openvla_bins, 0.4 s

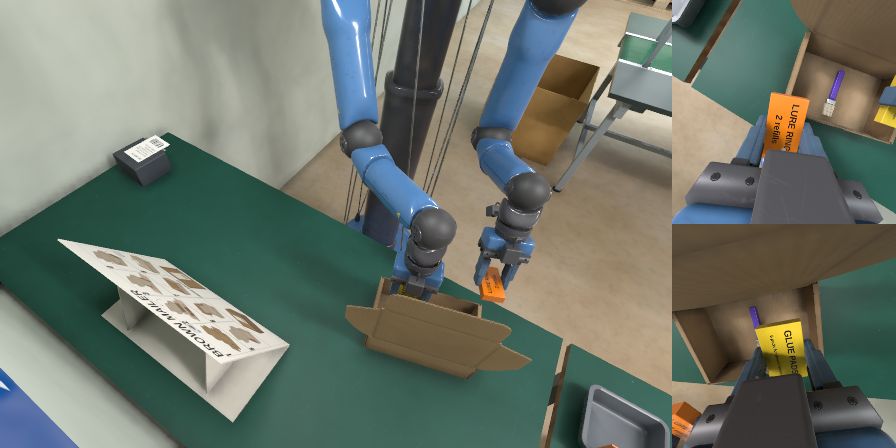R 157 164 791, -7 70 71, -96 -25 15, 53. L 350 127 810, -10 85 51, -99 -16 6, 46. Base. Camera 841, 5 -63 -78

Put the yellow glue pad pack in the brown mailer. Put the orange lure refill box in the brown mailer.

125 167 167 144 130 127 139 128 128 128 128 128 128 116 128 128 128
